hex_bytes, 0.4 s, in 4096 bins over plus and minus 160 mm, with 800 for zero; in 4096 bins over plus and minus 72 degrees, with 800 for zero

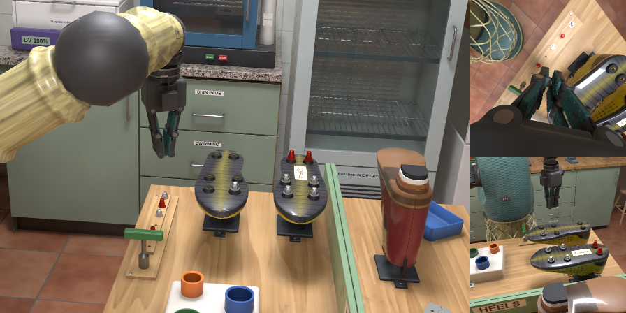R -119 551 1301, 1 100 1, 94 -1 34, 8. Camera 763, 2 40 92, 100 -5 0

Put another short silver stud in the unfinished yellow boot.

5C694476F7FD7FC352F2D
